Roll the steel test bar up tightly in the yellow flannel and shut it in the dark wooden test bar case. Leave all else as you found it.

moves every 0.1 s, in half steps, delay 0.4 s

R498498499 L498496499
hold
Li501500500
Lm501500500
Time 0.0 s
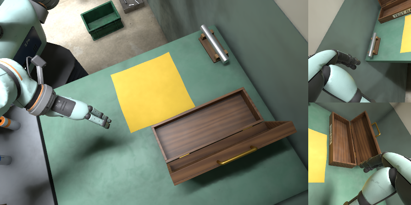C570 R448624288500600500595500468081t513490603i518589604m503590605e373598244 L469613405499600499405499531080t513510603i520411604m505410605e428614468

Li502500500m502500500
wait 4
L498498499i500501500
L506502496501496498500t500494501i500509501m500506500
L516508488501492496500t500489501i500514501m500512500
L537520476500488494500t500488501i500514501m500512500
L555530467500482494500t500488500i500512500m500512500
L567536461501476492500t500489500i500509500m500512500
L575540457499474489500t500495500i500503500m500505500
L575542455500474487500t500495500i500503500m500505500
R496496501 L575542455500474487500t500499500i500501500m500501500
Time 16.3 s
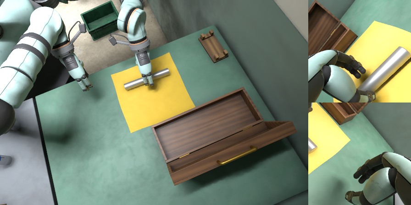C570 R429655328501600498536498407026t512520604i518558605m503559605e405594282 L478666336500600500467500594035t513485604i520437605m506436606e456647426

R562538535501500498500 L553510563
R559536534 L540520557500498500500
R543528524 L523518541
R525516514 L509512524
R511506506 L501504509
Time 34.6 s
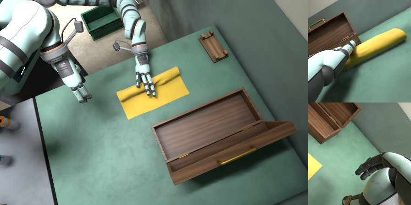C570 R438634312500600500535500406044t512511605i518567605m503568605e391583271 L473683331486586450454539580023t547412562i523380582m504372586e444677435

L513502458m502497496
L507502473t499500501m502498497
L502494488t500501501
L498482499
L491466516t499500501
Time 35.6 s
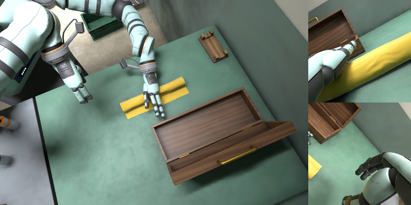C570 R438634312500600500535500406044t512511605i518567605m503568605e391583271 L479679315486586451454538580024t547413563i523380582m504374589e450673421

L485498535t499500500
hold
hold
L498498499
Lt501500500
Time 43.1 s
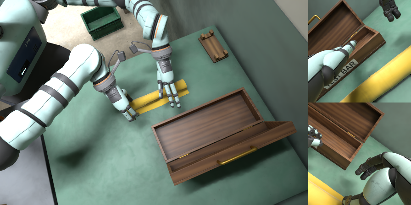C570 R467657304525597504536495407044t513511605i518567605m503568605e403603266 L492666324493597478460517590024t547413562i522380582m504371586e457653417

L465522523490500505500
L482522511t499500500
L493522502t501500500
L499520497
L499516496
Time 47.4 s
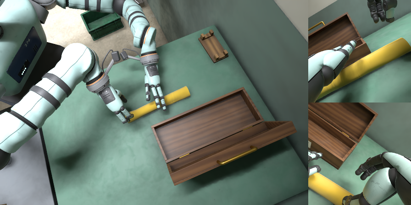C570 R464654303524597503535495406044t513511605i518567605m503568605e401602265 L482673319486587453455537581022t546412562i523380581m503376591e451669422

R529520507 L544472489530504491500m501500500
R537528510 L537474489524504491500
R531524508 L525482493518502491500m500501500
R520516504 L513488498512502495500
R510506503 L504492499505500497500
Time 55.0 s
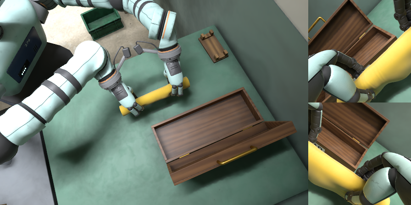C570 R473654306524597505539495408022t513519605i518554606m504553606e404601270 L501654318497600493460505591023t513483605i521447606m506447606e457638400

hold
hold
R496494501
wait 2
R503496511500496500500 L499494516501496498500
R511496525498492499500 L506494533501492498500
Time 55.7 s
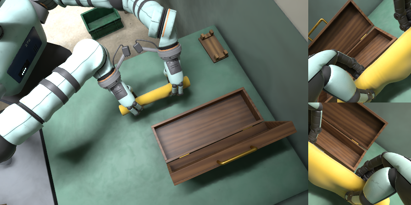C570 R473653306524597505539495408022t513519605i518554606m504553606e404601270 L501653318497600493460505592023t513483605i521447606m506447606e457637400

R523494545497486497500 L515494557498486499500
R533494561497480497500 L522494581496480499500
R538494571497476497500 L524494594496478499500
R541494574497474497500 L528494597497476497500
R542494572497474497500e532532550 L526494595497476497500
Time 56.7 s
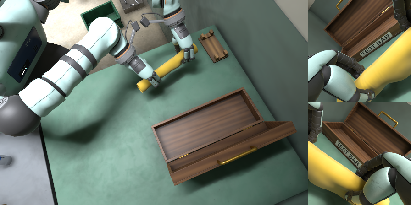C570 R487653329524597508562491422022t513519605i518554606m504553606e412605285 L510653348503599489437510577023t513483605i521447606m506447606e457641425

R505496510 L501494515
R498494499
hold
hold
hold
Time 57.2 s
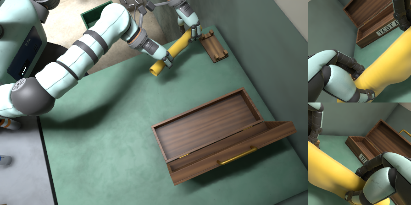C570 R495653343525596510573488433022t513519605i518554606m504553606e416609297 L516653365506599488426512566023t513483605i521447606m506447606e453641439

hold
hold
R495494496 L497494497
hold
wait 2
L496492499500498500500 B501502497
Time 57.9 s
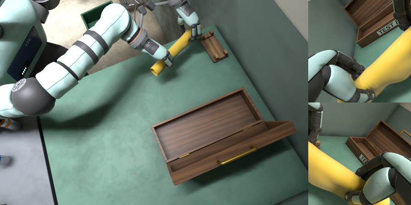C570 R495653343525596510573488433022t513519605i518554606m504553606e416609298 L516653365506599488426512566023t513483605i521447606m507447606e453641439

B504507487
B508515472
B513523458
L499498502 B517529447
B519533438
B521536431
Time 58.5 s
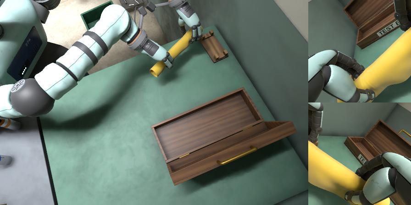C570 R496653341526596510572488432022t513519605i518554606m504553606e416609297 L516653363505599488427512567023t513483605i521447606m507447606e456641438

B523538428
B523538429
B522536432
B519533438
B516528448
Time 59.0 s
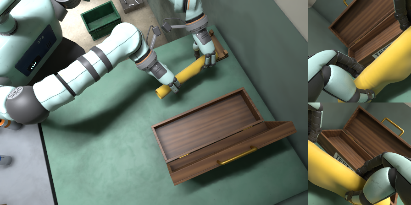C570 R501653318527596504556488418022t513519605i518554606m504553606e414609292 L526653336502599487442512581023t513483605i521447606m507447606e481641421

B512522460
B508514473
B504506487
hold
hold
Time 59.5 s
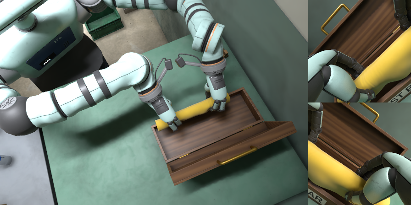C570 R501654291527596498535488407022t513519605i518554606m504553606e409609287 L529654302499599487464512592023t513483605i521447606m507447606e507641396

hold
hold
hold
hold
hold
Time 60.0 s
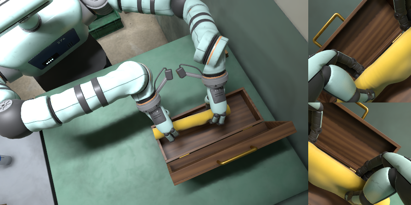C570 R499653285527596496530488405022t513519605i518554606m504553606e408609286 L528653295499599487468512594023t513483605i521447606m506447606e511641390

R507496498498498499500 L506494500498498499500
R521500492496494499500 L520498498498496499500
R531506487496492499500 L529506495496494499500
R535510482497492497500 L532512491497492497500
R529518482497494497500 L527518488497492497500
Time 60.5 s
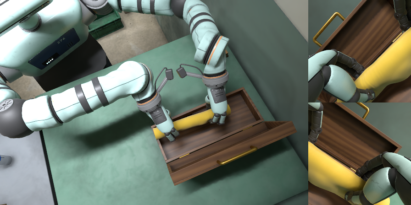C570 R500653285527596496530488405022t513519605i518554606m504553606e409609286 L528653295499599487468512594023t513483605i521447606m506447606e511641390

R519524485 L519524487
R508526488499498497500 L507526492
R500526494 L499526496
R496522501504500501500 L496522501504500501500
R493516510508500502500 L493516508508500502500
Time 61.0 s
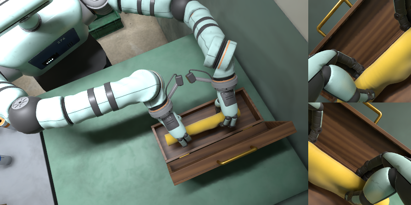C570 R509658281528596495536485408022t513519605i518554606m504553606e414617290 L537658292501599484463515592023t513483605i521447606m506447606e510644387

R489512515510500503500 L491512516508500502500
R488510519510500503500 L487510521510500503500
R487508521511500504500 L487508521511500504500
R487506521513500504500 L489506520513500506500
R489504515511500506500 L491502516513500506500
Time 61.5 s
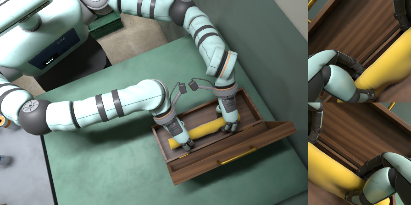C570 R510665280527596498536487408022t513519605i518554606m504553606e415621289 L538665292500599487462512592023t513483605i521447606m506447606e510646387

R490500511509500505500 L491500514511500504500
R493498510508500502500 L493498510508500502500
R494498506506500502500 L494496506506500502500
L495496503
hold
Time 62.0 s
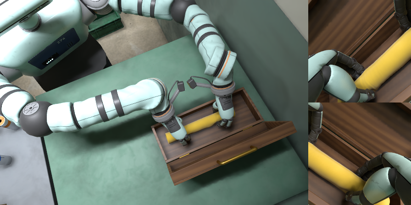C570 R508669286523597508536499407022t513519605i518554606m504553606e415622289 L536669297495600497462501592023t513483605i521447606m506447606e511646389

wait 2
R496496501t502519495i499489496m500494497 L496496501t501479495i498510497m498508496
Rt501509498i499498499m500501499 Lt501489498i499501499m499500498
Rt500498499i499508499m500510499 Lt500500499i499491499m499491499
R496494501t500493500i500511500m500512500 Lt500505499i499488499m500488499
Rt500492500i500510500m500511500 L497494501t500507499i499489499m500489499
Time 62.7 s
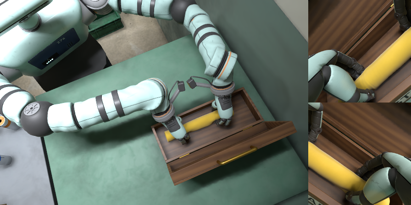C570 R507670287521597512536503407022t513519605i518554606m504553606e415622289 L535670298494600501462497592023t513483605i521447606m506447606e510645388

R496496501i500506500m500505500 Lt500505500i500494500m500494500
Rt500498500i500502500 Lm500498500
hold
Ri500499500 Lt500499500m500501500
R496494501
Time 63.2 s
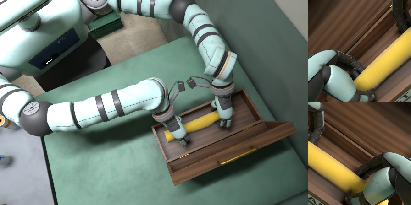C570 R507670287521597511536503407037t512515605i518564605m504564606e415622289 L535670298494600501462497592037t513485604i520436605m505436605e510645388

L496492501
R496492501
L497492501t500499500
hold
hold
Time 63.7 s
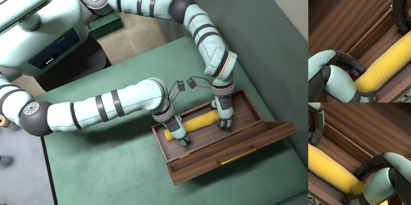C570 R507670287521597511536503407041t512512605i518566605m504566605e415622289 L535670298494600501462496592041t513488604i520434605m505434605e510645388

Lt500499500
hold
R496488501 L496488501
R496474501 L496478501t500499500
R496456501 L496460501
R496440501 L497444501
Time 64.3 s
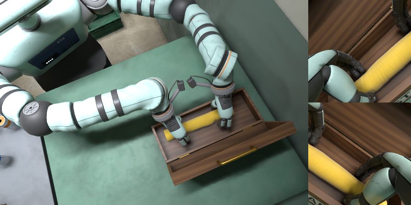C570 R507669287521597511536503407041t512512605i518566605m504566605e415622289 L535669298494600501462496592040t513487604i520434605m505434605e510645388

R481432507 L496428499
R455432517 L496412492
R429442525496500499500e455458458 L492406479493500496500
R408460531494500498500e446460451 L489408463483500488500
R398470536494500498500 L488412452475500486500
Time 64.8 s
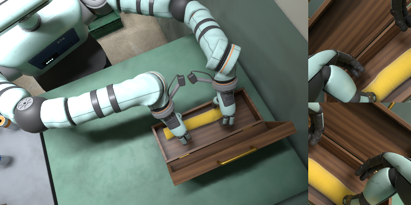C570 R506658288521597511536503407041t512513605i518566605m504566605e413615289 L535658298494600501462497592040t513487604i520434605m505434605e510639386

R395472538496500499500 L486414447473498485500
R399476539496500501500 L487420443474498483500
R407478535496500501500 L488418439472500483500
R422482527497500501500 L494436435475500486500
R445486520497500501500 L506466430484500491500
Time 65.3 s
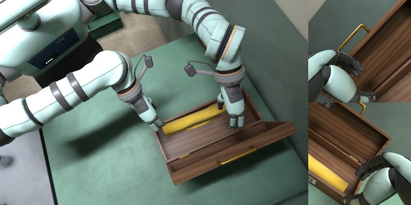C570 R483647296524597507536498407041t512513605i518566605m504566605e398601278 L534634287503599486462514591040t513487604i520434605m505434605e507629377

R469492511 L511490439491500495500
L512504458
L507506479
L502502494
hold
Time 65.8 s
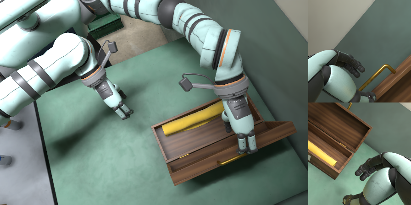C570 R466643302525597504537494407041t512513605i518566605m504566605e389594276 L534621270512594469464533587040t513487604i520434605m505434605e501624366

hold
R497496501
hold
L495498503
L496498505
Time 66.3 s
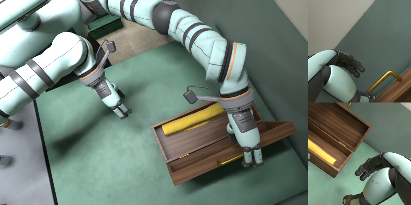C570 R465643303524597504536495407041t512513605i518566605m504566605e388594276 L536622266513594468464534587040t513487604i520434605m505434605e497623360

hold
L497498503
R500498500
hold
R497496501 L496500501t500498500i500503500m500502500
L497514495501500498500t500495500i500505500m500504500
L501528490i500505500m500504500
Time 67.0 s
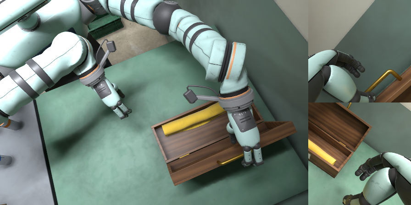C570 R465643303524597504536495407041t512513605i518566605m504566605e388594276 L536622266513594468464534587040t513487604i520434605m505434605e498623361

L502534488t500496500i500505500m500504500
L501530490t500496500i500505500m500504500
L501522492t500496500i500505500m500504500
L500510494t500496500i500505500m500504500
L499504496t500496500i500505500m500504500
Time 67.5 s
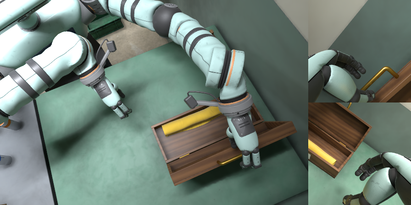C570 R465643303524597504536495407041t512513605i518566605m504566605e389594276 L537627264513594469464534587031t513483604i520439605m505438605e497625360

L499504496t500497500i500505500m500504500
L496500499t500497500i500505500m500504500
L494496504t500497500i500505500m500504500
L491492514t500497500i500506500m500504500
L488488524498500499500t500496500i500506500m500504500
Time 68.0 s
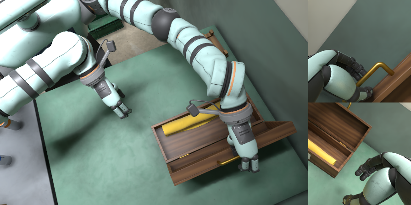C570 R465643303524597504536495407041t512513605i518566605m504566605e388594276 L538632262513594469464534587018t513476604i520446605m505444605e496627358

L484484537i500506499m500504500
L478486548498500499500t500496500i500503499m500504500
L473488557496500499500t500496500i499501499m500504500
L471492564496500499500t499496500i499499500m500505500e535518568
L470498568496500499500t499496500m500505500
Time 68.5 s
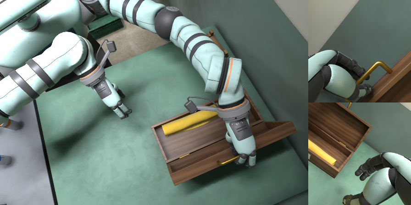C570 R465643303524597504536495407041t512513605i518566605m504566605e388594276 L536631266514594468464535587006t513471604i521454606m505451605e500629363

L468506572496500499500t500496500
L469514570496502499500t500499500i500501500m500500499
L470524568496502499500t501494498i499505499m500503499
L471532564496500501500t501488495i499508497m499506497
L472538560496500501500t502485494i498508497m499508497
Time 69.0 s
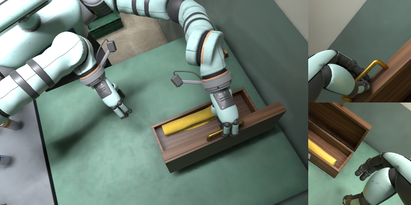C570 R465643303524597504536495407041t512513605i518566605m504566605e388594276 L529630283516592464465539585000t513466604i520454605m505457605e509635383

L476546555496502499500t501493497i499503498m500503498
L478552550496502499500t501490496i499505498m500504497
L480556542t501487494i499507497m500506496
L485556535498500499500m499506497
L487554527496500499500
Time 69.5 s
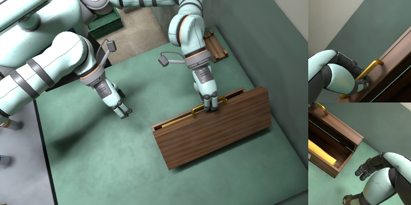C570 R465643303524597504537495407041t512513605i518566605m504566605e388594276 L522639298517590460466544583000t513463603i520457605m505459605e512639401

L489548520
L494540513498500499500t501488495i497506498
L495532509
L496526505498500499500t501491496i498504498m500504498
L495520503t500499500i500501499m501500500
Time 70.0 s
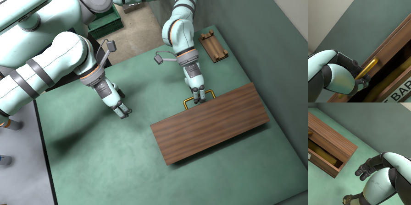C570 R465643303524597504537495407041t512513605i518566605m504566605e388594276 L519655308518588457466547582000t513462603i521458604m505459604e511645417

L495510503t500501500i501500500m500499501
Lt501494498i499504499m500502499
L498496499t501487495i498507498m499505497
Lt501486494i498507497m500506496
Lm500505497
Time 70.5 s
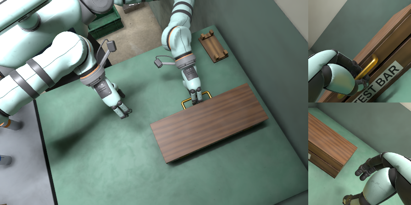C570 R465643303524597504536495407041t512513605i518566605m504566605e388594276 L518663310519587455467548581000t513463604i520457605m505459604e510650421

L497496501t501493497i499502498m500501499
L497494503t500504500i500495500m500493501
L496494505t499511501i501491500m500488501
L494492506t499512501i500492500m500489501
L494490506t499509501m500489502
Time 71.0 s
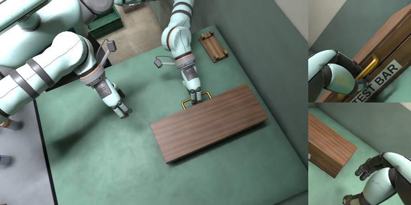C570 R465643303524597504536495407041t512513605i518566605m504566605e388594276 L518663310519588455467548581000t514462603i520457605m506460604e510650421

L494488506i499497501m500491502
L493482508m500492502
L493476510
L491470514m500497501
L491468516m500503500
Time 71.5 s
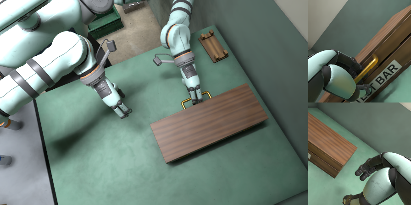C570 R465643303524597504536495407041t512513605i518566605m504566605e388594276 L517662312519588455466548581012t513473604i520448605m505449604e509649423

L494478511
L497490503
Lm500502499
hold
hold
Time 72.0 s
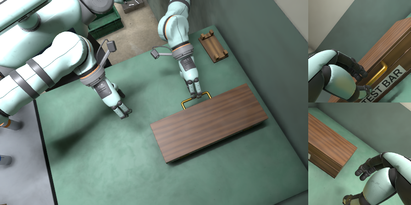C570 R465643303524597504536495407041t512513605i518566605m504566605e388594276 L516656315519588456467548581015t513474604i520447606m505445606e509644426

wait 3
L498496499
hold
hold
L496496501
Rt500495500i500506500m500505500 L494490500t500506500i500494499m500494500
Rt500494500m500506500 L490482499t500511500i500488499m500488500
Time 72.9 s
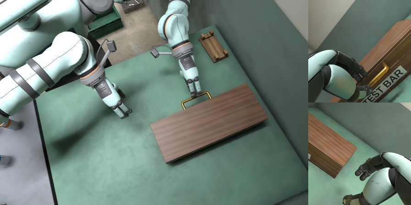C570 R465643303524597504536495407041t512513605i518566605m504566605e388594276 L516656315519588456467548581014t513474604i520447606m505447605e509643426

L484470497t500516500i500484500m500484500
L477452495t500514500i500486500m500486500
L468440494
L466436493
L472446495i500499500
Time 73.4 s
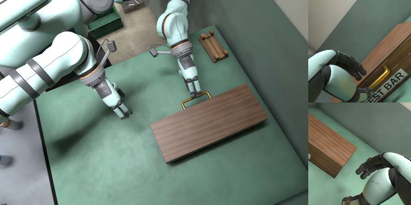C570 R465643303524597504536495407050t512508605i518570605m504571605e388594276 L515654315519588456466548581029t513481604i520439605m505439605e509642425

L480462496
L488478498
hold
hold
hold
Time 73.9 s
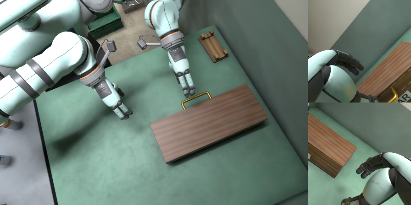C570 R465643303524597504536495407052t512507605i518571605m504572605e388594276 L508640313519588456467548581052t513493604i520428605m505428605e511637420

hold
hold
hold
hold
hold
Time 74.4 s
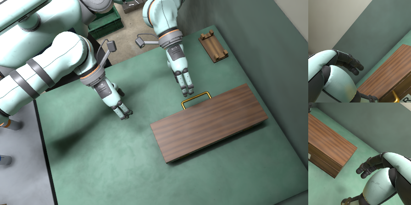C570 R465643303524597504536495407052t512507605i518571605m504572605e389594276 L507638313519588456467548581052t513493604i520428605m505428605e511636418

hold
hold
hold
hold
hold
